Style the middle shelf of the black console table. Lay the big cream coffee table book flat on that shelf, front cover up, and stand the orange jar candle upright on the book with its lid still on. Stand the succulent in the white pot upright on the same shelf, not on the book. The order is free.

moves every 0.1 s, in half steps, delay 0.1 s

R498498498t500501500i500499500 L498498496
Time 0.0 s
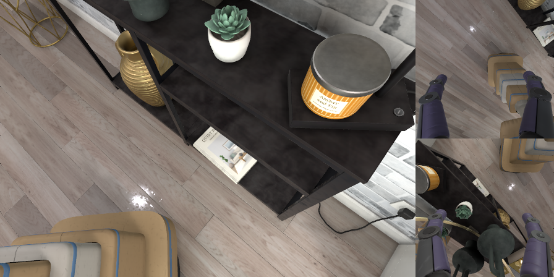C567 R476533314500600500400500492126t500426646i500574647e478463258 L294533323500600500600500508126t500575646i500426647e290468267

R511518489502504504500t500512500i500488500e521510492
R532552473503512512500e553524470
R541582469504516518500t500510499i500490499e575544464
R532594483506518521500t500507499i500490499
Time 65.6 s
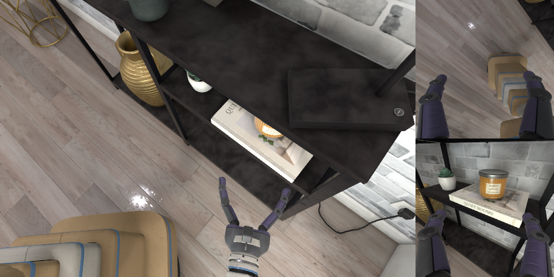C567 R511652279519520596598500480126t500426646i500574647e464597183 L294562324500600497600500508126t500575646i500426647e291493269

hold
hold
hold
hold
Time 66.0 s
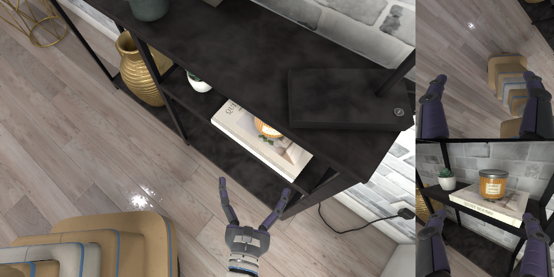C567 R511652279519520596598500480126t500426646i500574647e464597183 L294562324500600497600500508126t500575646i500426647e291493269

hold
hold
hold
hold
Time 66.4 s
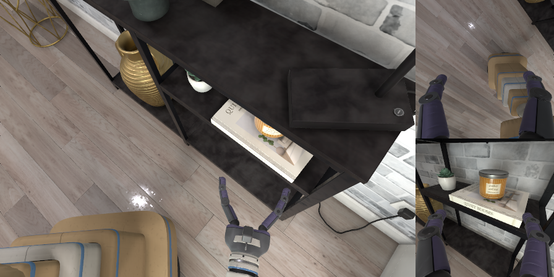C567 R511652279519520596598500480126t500426646i500574647e464597183 L294562324500600497600500508126t500575646i500426647e291493269

done
